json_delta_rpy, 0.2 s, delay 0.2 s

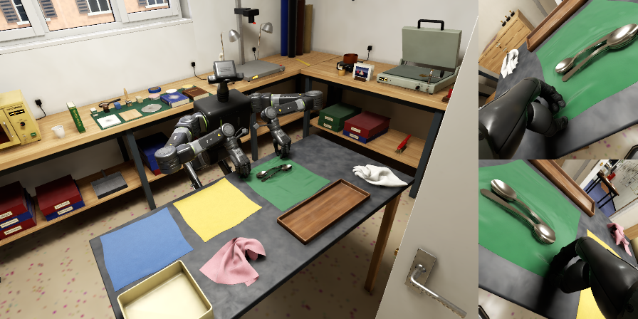R 392 -129 15, 0 0 -100, 100 0 0, 11, tips 15 33 125, 24 58 126, 6 60 125, -10 40 66, -21 39 60. L 386 114 15, 0 0 -100, -100 -1 0, 16, tips 15 -29 124, 24 -61 126, 6 -60 125, -10 -40 66, -21 -39 60. Base. Camera 1325 -757 823, -71 46 -54, 58 81 -8

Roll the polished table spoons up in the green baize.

{"right": {"position": {"x": 0.4, "y": -0.4, "z": 1.4}, "grip": 0.00, "thumb": {"thumb_x": 0.0, "thumb_y": 3.4, "thumb_z": 0.1}, "index": {"index_x": -0.7, "index_y": -4.4, "index_z": -1.6}, "middle": {"middle_x": 0.0, "middle_y": -3.9, "middle_z": 0.1}}, "left": {"position": {"x": -0.2, "y": 0.3, "z": 0.1}, "grip": 0.01, "thumb": {"thumb_x": -0.2, "thumb_y": -2.5, "thumb_z": 0.1}, "index": {"index_x": 0.1, "index_y": 3.6, "index_z": 0.1}, "middle": {"middle_x": 0.0, "middle_y": 3.0, "middle_z": 0.0}}}
